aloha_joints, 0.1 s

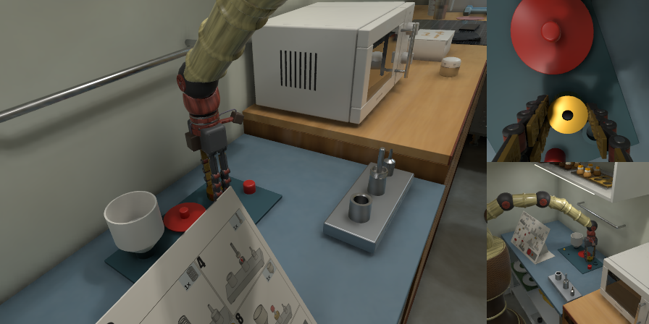R joints 35 59 20 49 0 51 -89, 670 -446 46, 0 -1 -100, 82 -58 1, 47. Torso joints 253. Base. Camera 339 135 524, 34 -78 -53, -93 -35 -8
[0.608, 1.033, 0.342, 0.860, -0.004, 0.894, -1.558, 0.35, 0.253, 0.000, 0.000, 0.000]

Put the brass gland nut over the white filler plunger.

[0.639, 0.925, 0.384, 0.956, -0.003, 0.864, -1.643, 0.33, 0.254, 0.000, 0.000, 0.000]
